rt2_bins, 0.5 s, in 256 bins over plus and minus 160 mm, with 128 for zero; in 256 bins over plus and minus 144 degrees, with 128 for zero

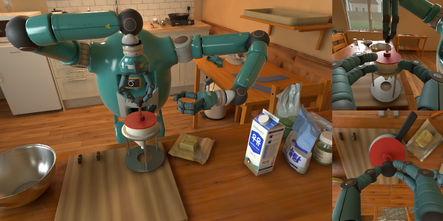R 419 -18 286, 0 0 -100, -8 100 0, 22, tips 0 -19 145, 12 18 146, -12 20 146. L 422 109 250, -2 -100 1, -100 2 -2, 34, tips 0 27 130, 12 -25 131, -12 -25 131. Base. Camera 1076 -58 609, -85 17 -50, 21 98 -3

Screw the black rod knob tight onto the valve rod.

0 128 128 128 128 128 72 241 128 128 128 128 128 128 128 128 128 128 128 128 128 128 128 185 128 128 128 128 128 128 128 128 128 128 128 128
